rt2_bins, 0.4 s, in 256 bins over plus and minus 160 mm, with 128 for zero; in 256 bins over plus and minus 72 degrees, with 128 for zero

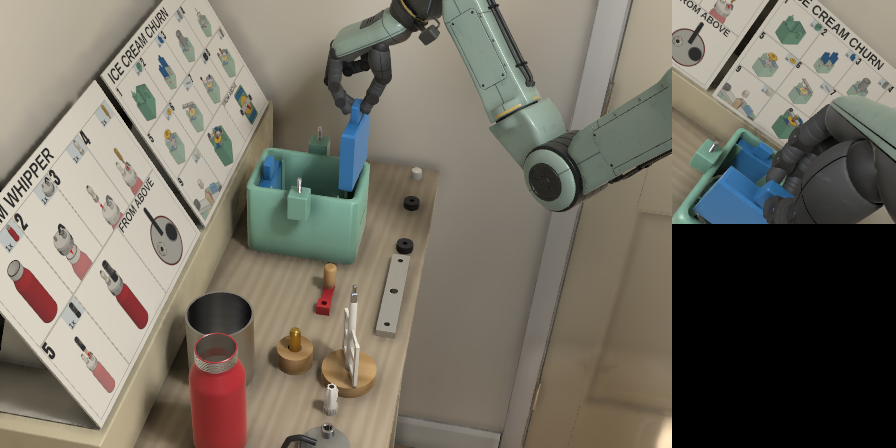R 661 -191 292, 1 0 -100, 98 21 1, 8, tips 20 41 148, 31 69 149, 9 67 150, -14 52 67. Camera 185 1074 1068, 29 -74 -60, -92 -40 4

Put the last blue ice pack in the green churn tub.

0 129 129 121 129 128 133 255 128 128 128 128 128 128 128 128 128 128 128 128
